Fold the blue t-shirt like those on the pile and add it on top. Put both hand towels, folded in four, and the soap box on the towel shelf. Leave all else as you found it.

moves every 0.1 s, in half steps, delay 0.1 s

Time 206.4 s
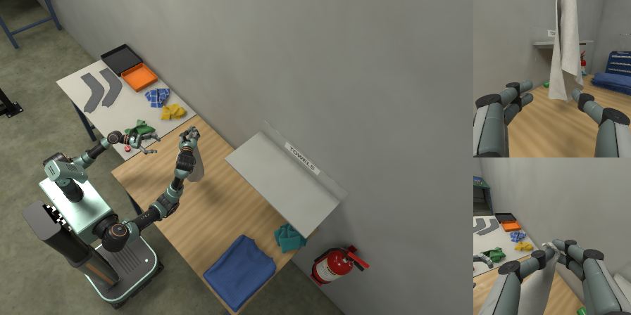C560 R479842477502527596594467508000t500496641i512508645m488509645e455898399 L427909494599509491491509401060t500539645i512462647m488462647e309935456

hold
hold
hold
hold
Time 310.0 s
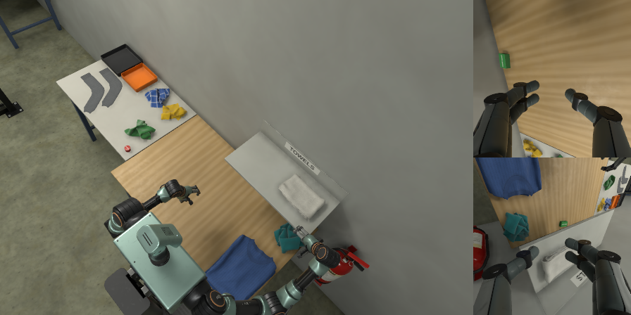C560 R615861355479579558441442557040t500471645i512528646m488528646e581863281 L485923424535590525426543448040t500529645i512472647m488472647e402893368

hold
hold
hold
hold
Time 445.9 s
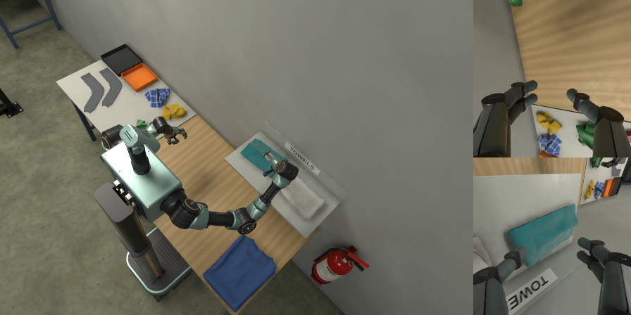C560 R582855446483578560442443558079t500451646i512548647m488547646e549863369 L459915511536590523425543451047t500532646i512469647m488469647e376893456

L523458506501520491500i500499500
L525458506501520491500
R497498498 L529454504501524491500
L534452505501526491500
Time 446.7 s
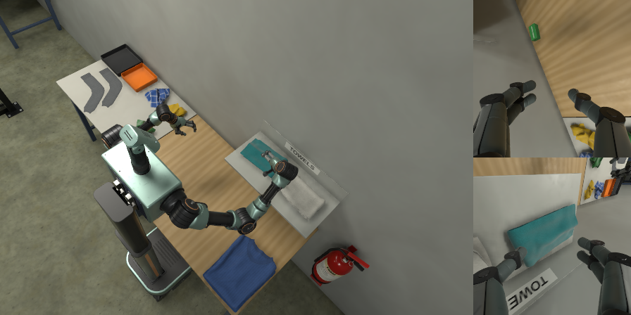C560 R581855446483578560442443558079t500451646i512548647m488547646e549863369 L474896513554583511419555481050t500534646i512467647m488467646e382889473

L554450500502534487500
L560454499502536487500
L563458498504536488500
L567460496501532491500
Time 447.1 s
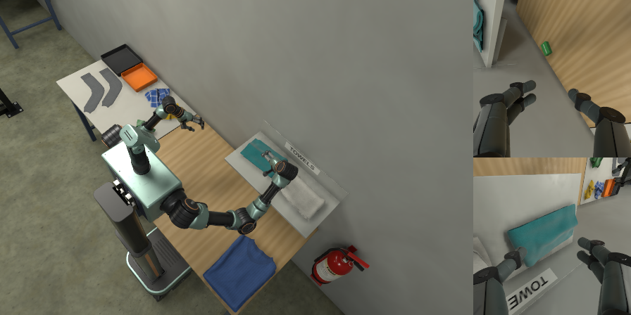C560 R581855446483578560442443558079t500451646i512548647m488547646e549863369 L487886513563578497422563502050t500534646i512467647m488467646e395888479

L569462493499530494500
L573464491498528496500
L575466488498528496500
L575468485499528494500
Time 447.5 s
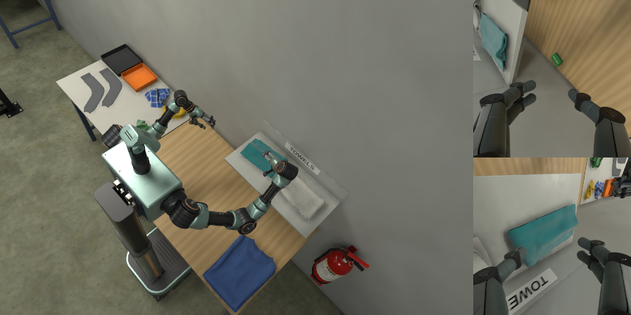C560 R582855446483578560442443558079t500451646i512548647m488547646e549863369 L504877512563575481428566520050t500534646i512467647m488467646e422884481

L576468483499526494500
L574472482500524497500
L572476483500524497500
L570478481500522497500
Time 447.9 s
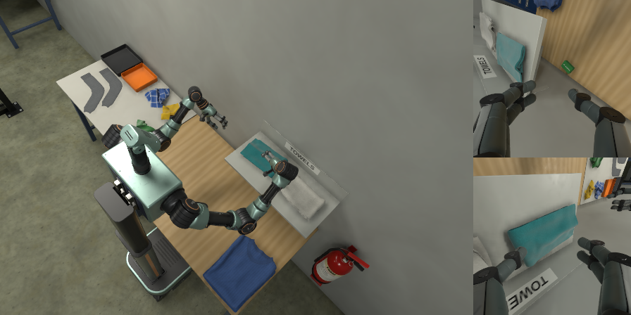C560 R582855446483578560442443558079t500451646i512548647m488547646e549863369 L519872509560574469434568532050t500534646i512467647m488467646e436878481

L567482482500520497500
L563486481500518497500
L559488483500518497500
L554488483500516497500
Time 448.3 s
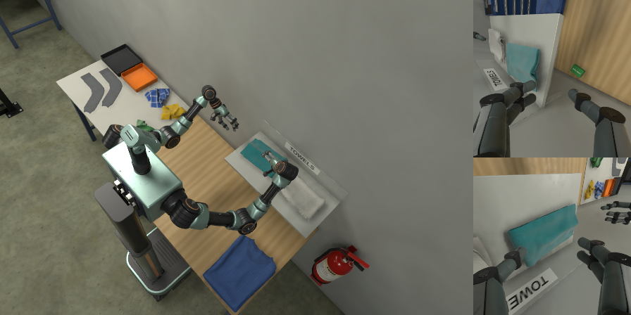C560 R582855446483578560442443558079t500451646i512548647m488547646e549863369 L534869505556572460440569541050t500534646i512467647m488467646e449868481

L551490485500514497500
L549492483500514497500
L545494486500514497500
L524496490500508497500
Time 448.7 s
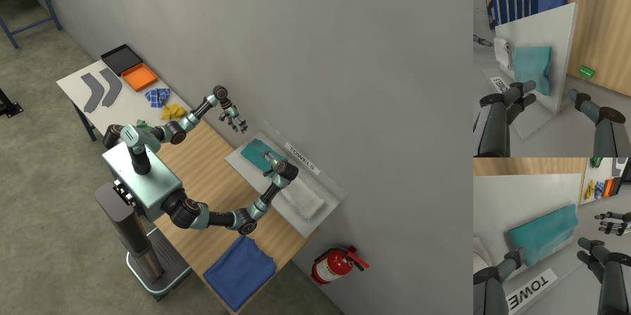C560 R582855446483578560442443558079t500451646i512548647m488547646e549863369 L545868502552571453446570547050t500534646i512467647m488467646e457857482

L505496496
L496498499
hold
Rt500505500i500496500m500496500 L496498499t500504500i500496500m500496500
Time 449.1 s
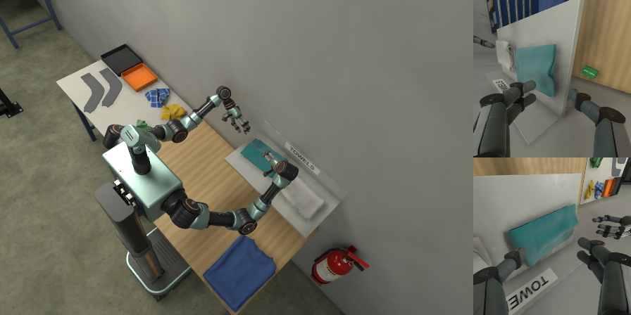C560 R582855446483578560442443558079t500451646i512548647m488547646e549863369 L548868501552571452448571548050t500534646i512467647m488467646e459854482

R493500503499502494500t500513500i500488500m500488500 L502498497500498497500t500512500i500488500m500488500
R492504504498502489500i500488500m500488500 L509498491498498496500t500520500i500480500m500480500
R488508506496504485500t500511500i500488500m500488500 L511498488496498495500
R487510508496504482500t500503500i500497500m500497500 L512498487496496495500m500490500
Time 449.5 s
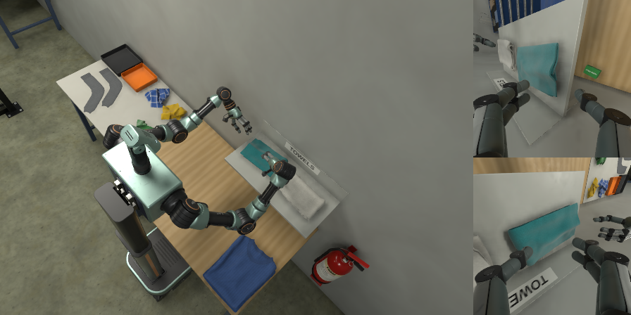C560 R581856446488579559440446559058t500462646i512538647m488537647e548864369 L550868500553569452449572547077t500548646i512453647m488453647e459854482

R486514509495504479500t500515497i500488498m500488498 L512500487495496494500
R486520512495504476500t500503500i500498500m500498500 L514500483495496494500
R485524514495506476500t500516496i500487498m500488498 L516500484495494494500
R484530516493506475500t500496501i500501501m500501501 L517500483493494493500
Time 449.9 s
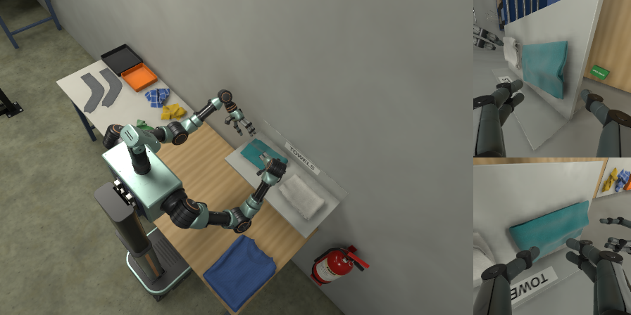C560 R579860448502582557434458563041t500472645i512530646m488530646e544869372 L554868497558565451451576543090t500554646i512447647m488447647e460855480

R484534518493506473500 L517500483493494493500
R484536518494506474500 L514502483493496493500
R486536517494506474500 L512502484495496494500
R487534515495506476500 L511504485498496496500
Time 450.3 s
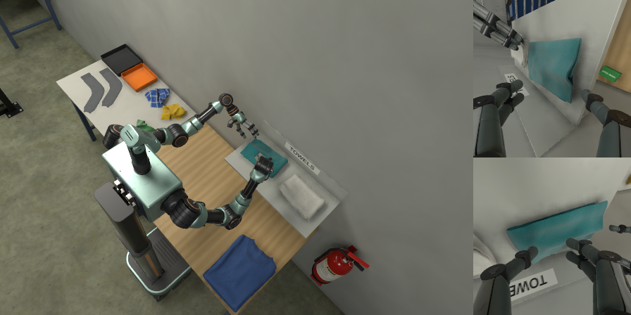C560 R577868452520582553431473567044t500469645i512530647m488530647e533878379 L558869494562560450453580537090t500554646i512447647m488447647e460857477

R488532513492504484500 L509506487500498497500
R492532511489502492500 L507510487
R493532513489500495500 L505514489
R493530513491500496500 L504512491
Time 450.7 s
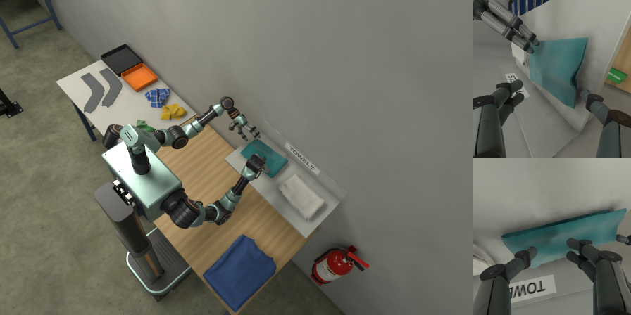C560 R576875455530583548430485570044t500468645i512530647m488530647e521883385 L561871491564559450454581536090t500554646i512447647m488447647e461858475

R495516506494500498500 L501506496
hold
hold
hold
L497498498
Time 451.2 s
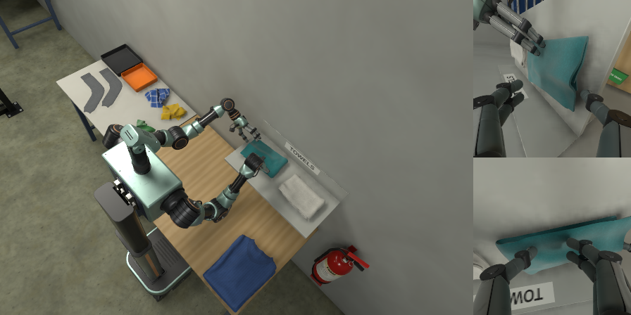C560 R575879456531584545430488570044t500468645i512530647m488530647e517884389 L561872491564559450454581536090t500554646i512447647m488447647e461858474

hold
R499498502
L495498496
hold
hold
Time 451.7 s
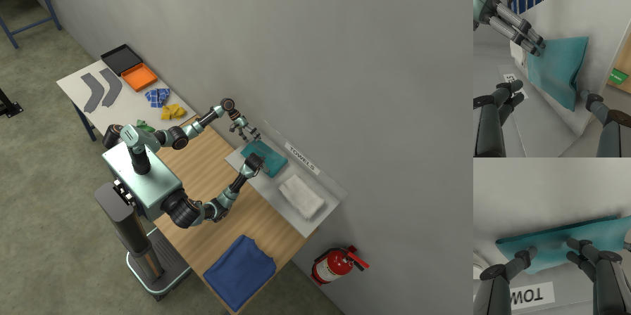C560 R576879456531584545430488570044t500468645i512530647m488530647e517884389 L561872491564559450454581536090t500554646i512447647m488447647e461858474

L496496499
hold
R497500498
R497504498
R498504499
R498504499
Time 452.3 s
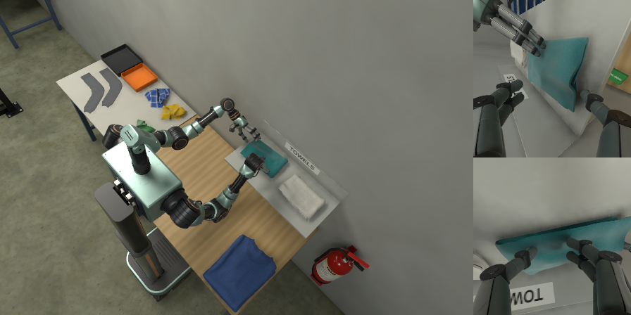C560 R575879456531584545430488570044t500468645i512530647m488530647e517884388 L561872491564559450454581536090t500554646i512447647m488447647e461858474

R497504498
R496506499
R497506500
R497506500
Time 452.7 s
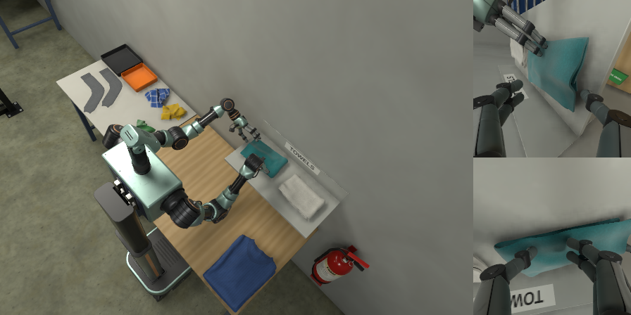C560 R576880456531584545430488570044t500468645i512530647m488530647e516885388 L561872491564559450454581536090t500554646i512447647m488447647e461858474

R497506498
R497506498
hold
hold
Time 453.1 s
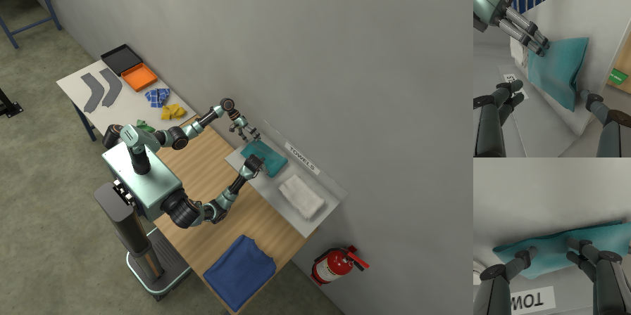C560 R575882456531584545430488570044t500469645i512530647m488530647e515885387 L561872491564559450454581536090t500554646i512447647m488447647e461858474

Ri500501500 L502498494
L504498491
L509498487
L511498485500502500500
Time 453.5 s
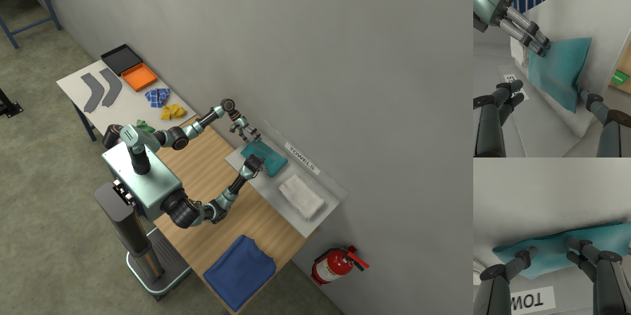C560 R576882456531584545430488570044t500469645i512530647m488530647e515885387 L562872490564559450454581536090t500554646i512447647m488447647e461858474

Rt500499501 L512498484
L512498484
Ri500501500 L512498484
L509498484500502500500
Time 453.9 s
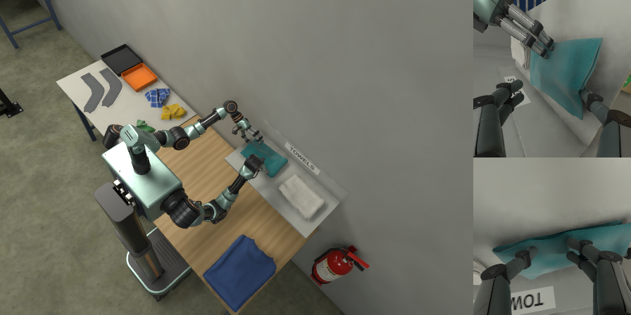C560 R576882456531584545430488570044t500469646i512530647m488530647e515885387 L565872486563559450454581537090t500554646i512447647m488447647e463856473

L508498486
L507498487
L503498492
hold
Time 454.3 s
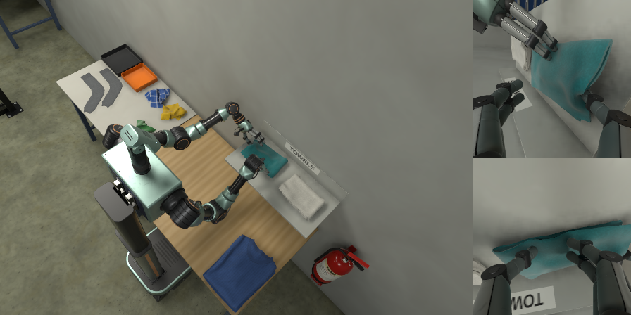C560 R576882456531584545430488570044t500469646i512530646m488530647e515885387 L567872484563559449454581537090t500554646i512447647m488447647e464854472

Rt500498500
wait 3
L498502499
L498504499
Rt500498500 L496502499
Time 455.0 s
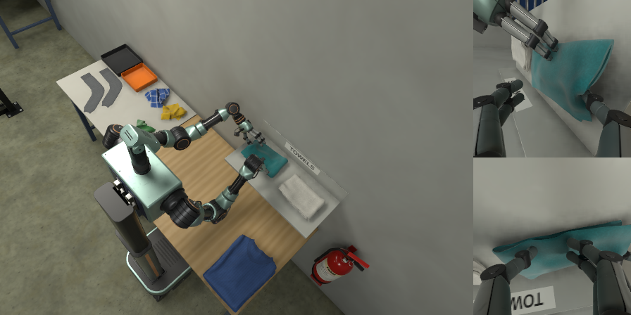C560 R575882456531584545430488570044t500469646i512530646m488530647e515885387 L568873484563559449454581537090t500554646i512447647m488447647e465854472

L496502499
L496504499
hold
L497502498
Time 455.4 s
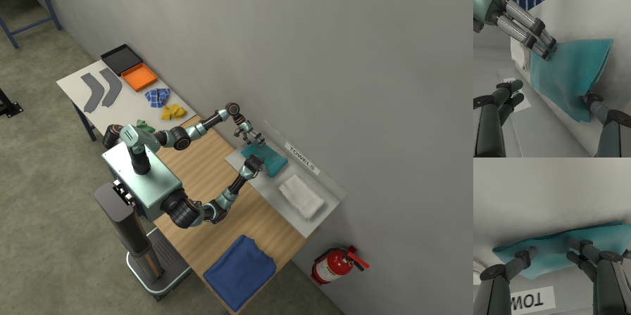C560 R575882456531584545430488570045t500468645i512530646m488530647e515885387 L568874484563559449454581537090t500554646i512447647m488447647e464855472

Ri500502501 L498502499
L497504498
L497504498
L497504498
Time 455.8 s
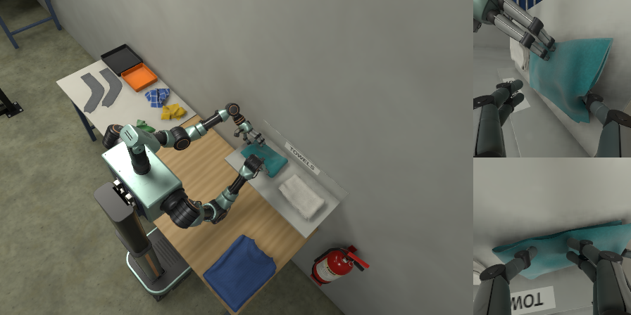C560 R575882456531584545430488570045t500468645i512530647m488530647e515885387 L568874484563559449454581537089t500554646i512447647m488447647e464855472

R498498499 L498496499
Lt500502499
hold
hold
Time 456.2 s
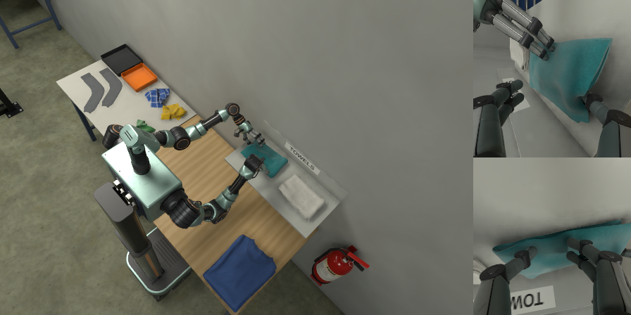C560 R575881456531584545430488570045t500468645i512531647m488530647e516885387 L568874484563559449454581537089t500554646i512447647m488447647e464855472

hold
Ri500501500
hold
L499500502
L502502504500498500500
L503500507500496500500t500501501
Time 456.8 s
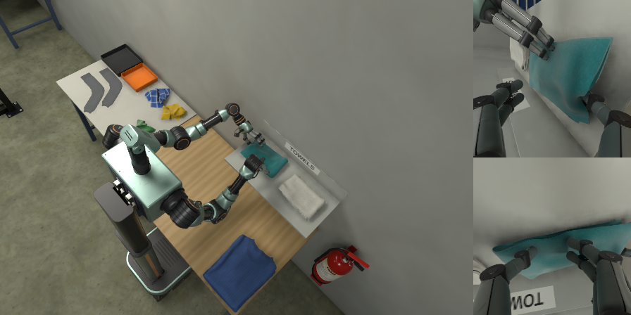C560 R575881456531584545430488570045t500468645i512531647m488530647e516885387 L568874484563559449454581537089t500554645i512447647m488447647e464854472

Rt500499501 L504500508500494500500
L505500511500494500500
L505500511500494500500t500502500
L506500512500494500500
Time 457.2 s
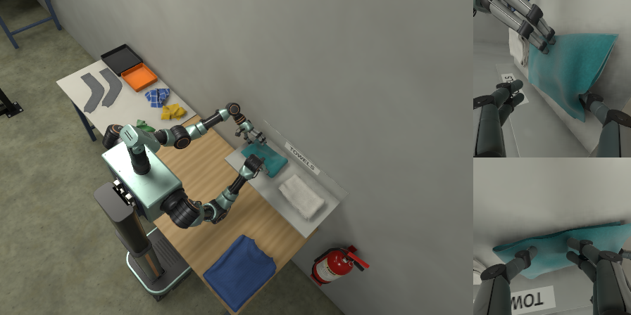C560 R575881456531584545430488570045t500469646i512531647m488530647e516885387 L569875487565559452453581535088t500553646i512447647m488447647e465853473

L508498513500492500500t500503500
L508498513500492500500
L509498514501492498500
Rt500498500 L508500513501494498500
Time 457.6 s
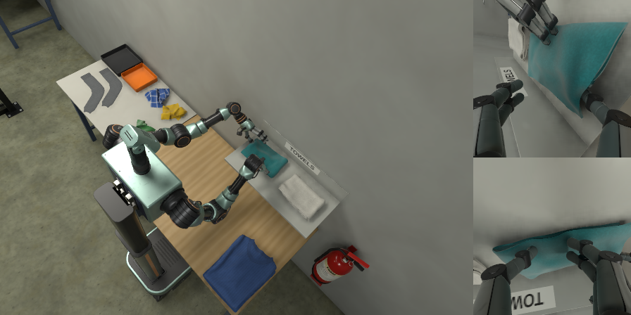C560 R576881456531584545430488570045t500469646i512531647m488530647e516885387 L572874490567559455451581532089t500554646i512447647m488447647e465851474

L506500512500494500500t500503499
L506500512500494500500
L507500510500494500500
L506500509501494498500
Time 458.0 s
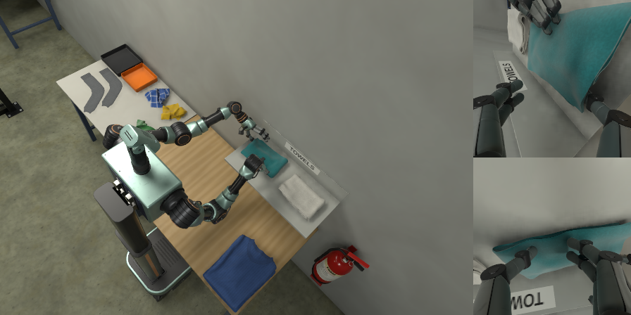C560 R575881456531584545430488570045t500468646i512531647m488530647e516885387 L574875493569559458449581530089t500554645i512447647m488447647e465849475

L503500507501494498500
L503500507
L501498506500498500500t500504500
L500498503500498500500
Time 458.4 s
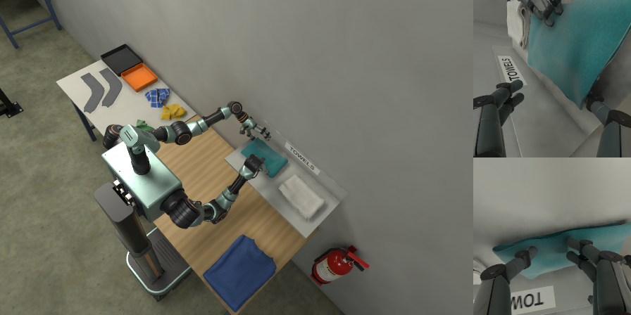C560 R575881456531584545430488570045t500468646i512531647m488530647e516885387 L575875494570559461449581529089t500554645i512447647m488447647e466848476

L498500499
L497500498
Rt500499500
L494500501
L489498505
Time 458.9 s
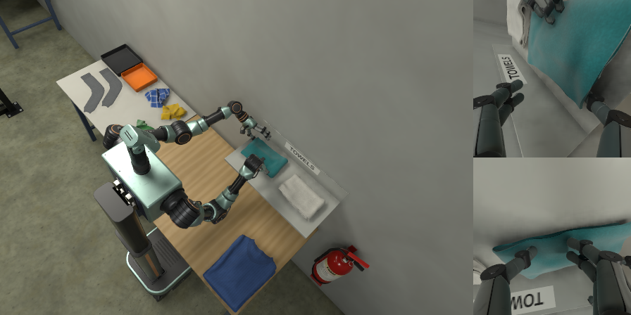C560 R575881456531584545430488570045t500468646i512531647m488530647e516885387 L575874495571559461448581529090t500554645i512447647m488447647e466847476

L481496509498502499500
Rt500498500 L479494512
L476492512500504497500t500502500
Ri500500499 L472490512501508498500
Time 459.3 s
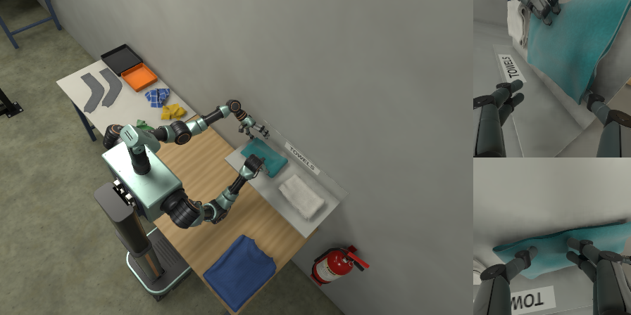C560 R576881456531584545430488570045t500469645i512531647m488530647e516885387 L573874497571559460449581528091t500555646i512447647m488447647e465849477

L471490509500510500500t500499500
L470488503500510500500t500498500
Ri500501500 L470490501500510500500
Ri500501501 L474492498500508500500t500498500
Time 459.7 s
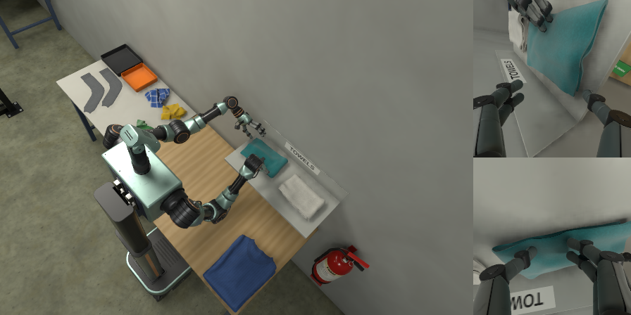C560 R575882456531584545430488570045t500468645i512530646m488530647e516885387 L567872499568558456451581532091t500556645i512447647m488447647e463851479

L482492497500506500500
Ri500500501
hold
L497498498
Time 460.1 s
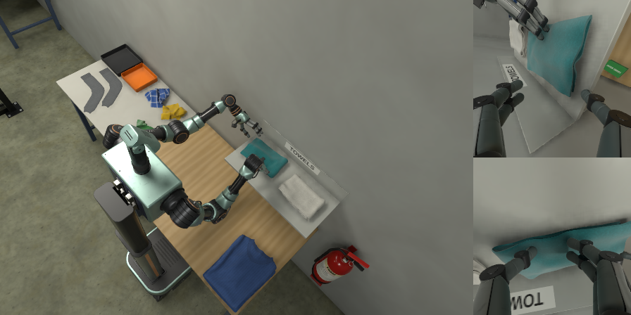C560 R575881456531584545430488570045t500468645i512530646m488530647e516885387 L564871499566559453452581534090t500554645i512447647m488447647e461852480

Rt500499500
R498498499t500491500i500509500m500508500 L490496500
R498492499502500501500t500489500i500511500 L478492504498498499500
R498486499t500489500i500511500 L467488508498496499500
R497482498504500501500t500491500i500508500 L462486512498496499500
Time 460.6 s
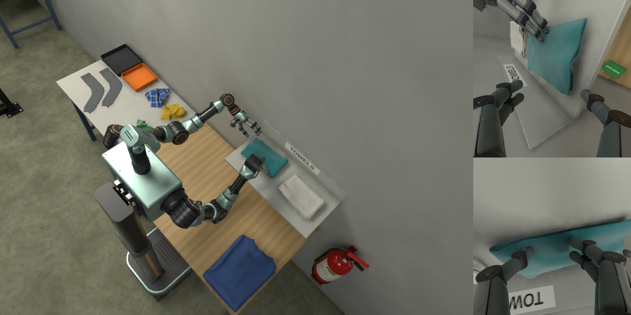C560 R576881456530584545430487570058t500462645i512537647m488536647e516885387 L561871499567558454452581533090t500554645i512447647m488447647e460854480

R497482498504500501500i500502500 L456484513498496499500
R497482498504500501500t500500501i500498500 L455484512498496499500
R497480498503500502500t500494500i500506500m500510500 L452484512500496497500
R495482496505500504500t500487500i500515500m500519500 L445484515500496497500
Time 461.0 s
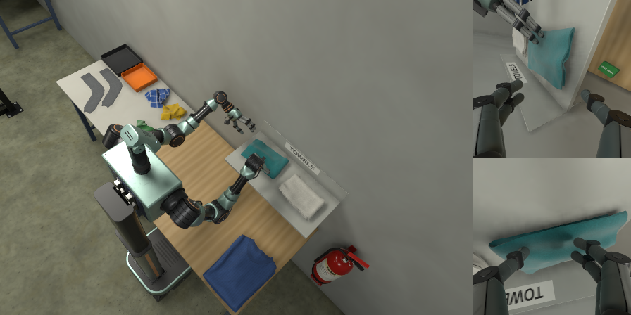C560 R575877456529583547430485570066t500456646i512541647m488538647e518884387 L553868502569557456452582531090t500554645i512447647m488447647e456861480

R495484496505500504500t500482500i500524500m500525500 L442484515498494499500
R495486494505502504500t500480500i500522500m500522500 L437484516498494499500
R493486493506502505500 L434484516498492499500
R491488489508502506500 L429486516498486499500
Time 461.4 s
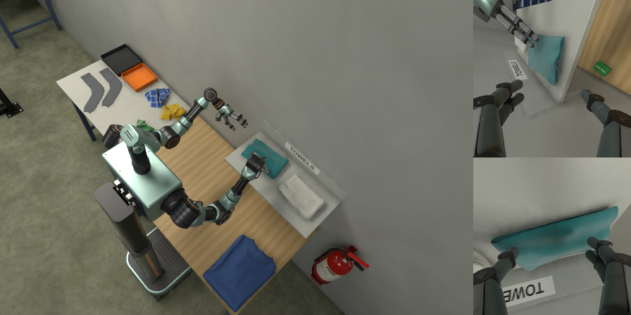C560 R575874455528582550431480570112t500435646i512565647m488564647e521883385 L541865506572556459452583528090t500554645i512447647m488447647e449868481

R491488486508502506500 L429486516498480499500
R490488483506504505500 L429488516500478497500
R488490482506504505500 L429488513500478497500
R487490481506502505500 L432488512498478499500
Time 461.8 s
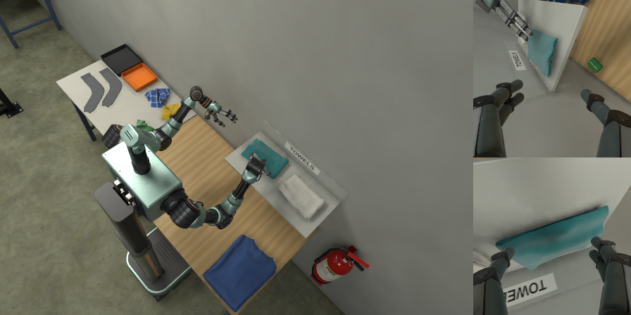C560 R573872453525580554434474570120t500431645i512568647m488568647e523884381 L526862509578555470449584520090t500554645i512447647m488447647e437876482

R486492478506502505500 L433490514498478499500
R486494478506502505500 L437492512498480499500
R486494478506502505500 L441492509500482497500
R486494478506502505500 L447492509501484498500
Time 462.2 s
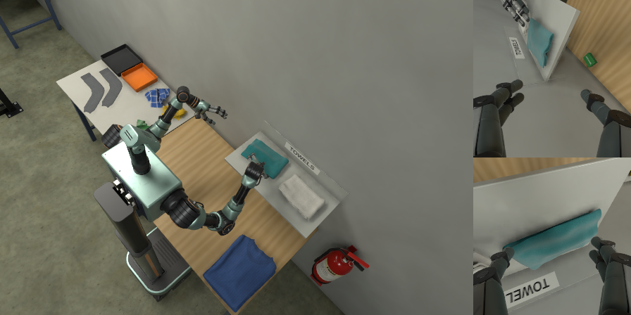C560 R571871449523579557436469570120t500431645i512568647m488568647e526884373 L513860512582554482447584511090t500554645i512447647m488447647e422882484

R488496479505502504500 L448494507500484500500
R488498479504500505500 L454496506498486499500
R488498482505500504500 L458498507498488499500
R488498482503502502500 L461498506500488500500
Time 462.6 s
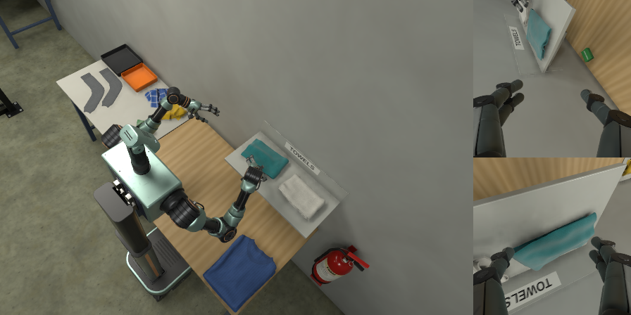C560 R568871444521577560438464569120t500431645i512568647m488568647e528884365 L502859514584553491447585505090t500554645i512447647m488447647e408884487

R491498486 L469496502500490500500
R494498491502500501500 L483498500
R498498496
hold
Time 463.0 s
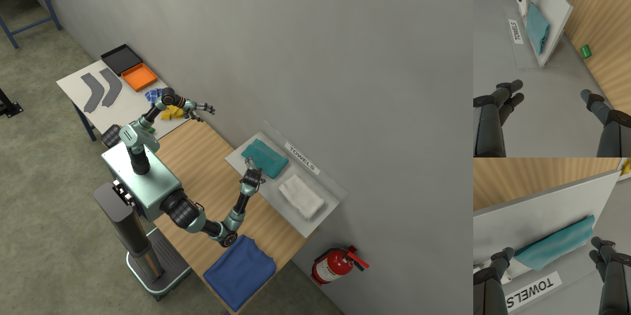C560 R567870442521577561438462569120t500431645i512568647m488568647e529884359 L497859515585553496447585502090t500554645i512447647m488447647e398883489

hold
hold
hold
B493505500
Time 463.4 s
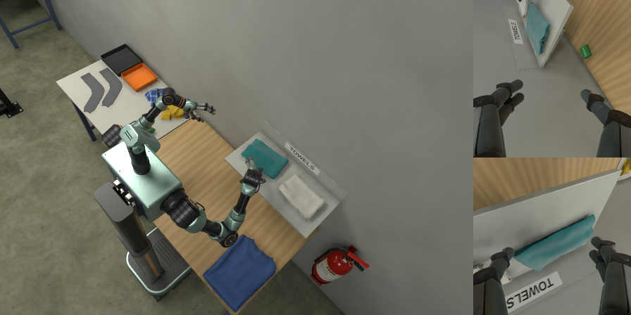C560 R567871442521577561438462569120t500431645i512568647m488568647e529884359 L498859515585553495447585502090t500554645i512447647m488447647e398883489

B482513499
B468522498
B459528498
B455530499
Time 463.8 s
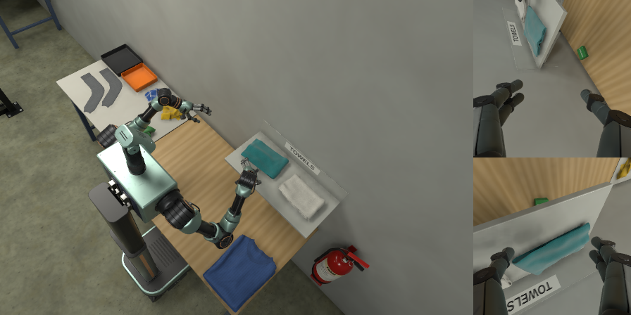C560 R559872440521577560439462569120t500431645i512568647m488568647e521884357 L490860513584554495446584502090t500554645i512447647m488447647e390883488

B459528499
B467523499
L516504504500500500500 B480514499
hold
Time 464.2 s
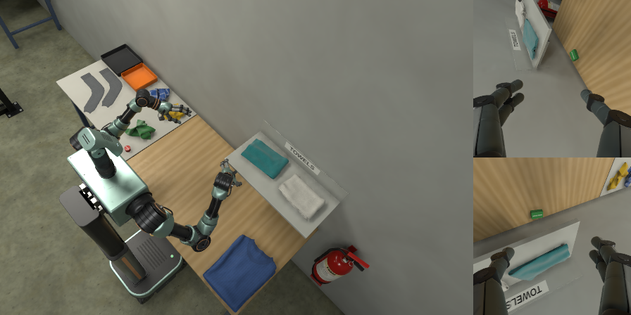C560 R534869435522576561438463569120t500431645i512568647m488568647e500884353 L465858508585552495448585503090t500554645i512447647m488447647e370883484

L522504501
hold
hold
hold
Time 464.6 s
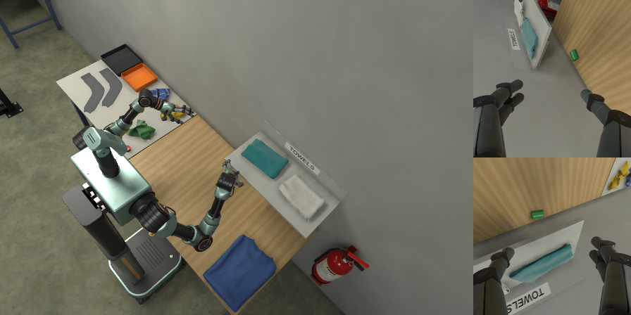C560 R539872436521577560439462570120t500431645i512568647m488568647e499884352 L470860509585553495447585503090t500554645i512447647m488447647e369883483

hold
hold
hold
R507502500
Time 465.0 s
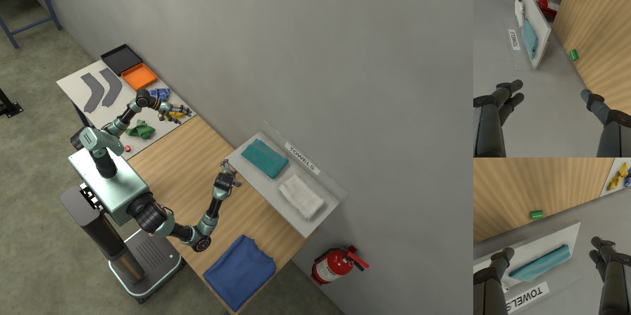C560 R536870436522577560439462570120t500431645i512568647m488568647e499884352 L467859509585553495448585503090t500554645i512447647m488447647e367883483

hold
hold
R494500495 L494500495
R492506497e499512502 L492508497e503512500
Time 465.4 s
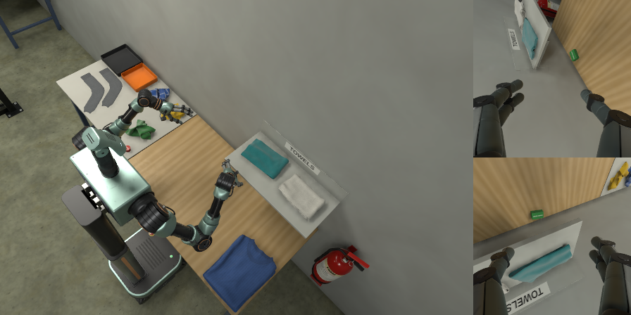C560 R537871436521577560439462570120t500431645i512568647m488568647e499884352 L469859509585553495447585503090t500554645i512447647m488447647e368883483

R497518498e501522506 L496518499e504522501
R500528500e501530506 L500526500e506530502
R501536498e499536504 L501536498e503536500
R500544497e497542500 L501544498e500542497
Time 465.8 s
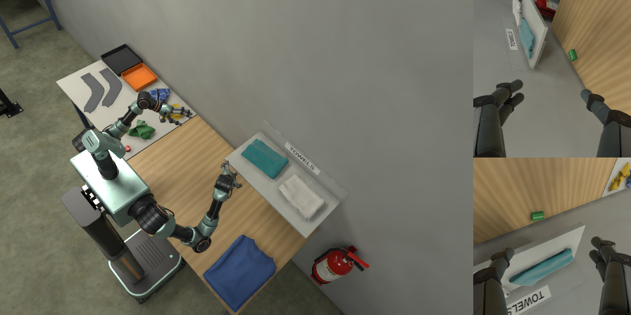C560 R537876436521577560439462570120t500431645i512568647m488568647e498888352 L468864509585553495447585503090t500554645i512447647m488447647e368887483

R497550498e494546498 L497550498e499546494
R497546498e496546499 L497546498e500544497
R497542498e499544502 L497542498e503544500
R500538497e502542504 L498538499e504542501
